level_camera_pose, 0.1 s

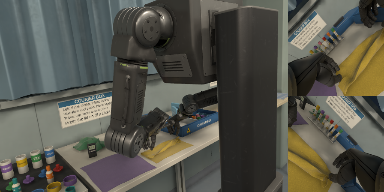R 119 421 1080, -4 100 5, -68 -6 73, 24, tips 13 22 104, 18 58 106, 4 58 105, -11 58 102, -24 60 92. L -14 430 947, -3 100 4, 57 5 -82, 11, tips 13 -30 103, 18 -52 104, 3 -54 105, -10 -54 102, -23 -55 92. Base. Camera 473, -2 19 98, 99 10 0
R530605520496600505432494573024t500500500i500500500m500500500r500500500l500500500 L496607487497600504557505418011t500500500i500500500m500500500r500500500l500500500 B500500500

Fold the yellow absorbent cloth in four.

R529605520500600501431500572024l500501500 L496608487500600501557501418008t501497500i500501500m500501499
